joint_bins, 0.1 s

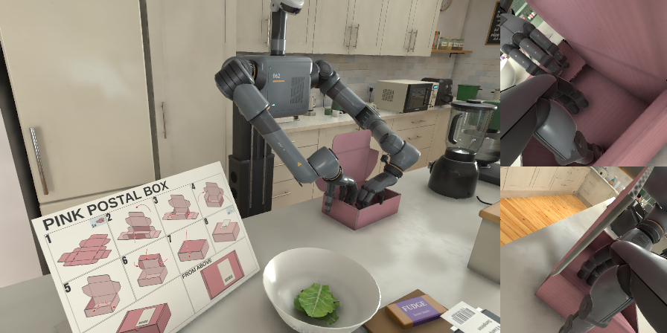R joints 81 55 -121 92 -5 29 65, 488 -65 973, 0 13 -99, -8 99 13, 67, tips 17 -9 123, 26 74 125, 6 75 124, -15 75 121. L joints 38 36 -47 86 85 -71 -66, 526 67 934, 1 -1 -100, 25 97 -1, 61, tips 17 -7 123, 27 -84 125, 6 -85 124, -16 -85 121. Torso joints 813. Base. Camera 1089 -870 1448, -76 55 -35, 57 82 2

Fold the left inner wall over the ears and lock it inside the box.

134 124 121 129 125 122 136 166 128 133 129 129 129 128 128 127 128 129 125 128 128 128 128 128 128 128 128 157 128 128 128 128 128 128 128 128 128 128 128 128 128 128 128 128
